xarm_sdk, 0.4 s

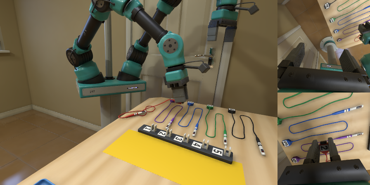R 727 70 893, 24 16 -96, 54 -84 -1, 25. L 677 295 1112, 0 0 -100, 0 -100 0, 94. Camera 1142 -310 1066, -86 42 -28, 43 90 3
right.set_servo_cartesian([726.7, 69.7, 892.6, -179.6, -16.7, 32.6])
right.set_gripper_position(226)
left.set_servo_cartesian([676.7, 294.6, 1112.4, -179.9, -0.1, 0.0])
left.set_gripper_position(850)

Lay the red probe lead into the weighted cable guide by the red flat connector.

right.set_servo_cartesian([804.1, 5.7, 888.8, -180.1, -16.8, -10.6])
right.set_gripper_position(8)
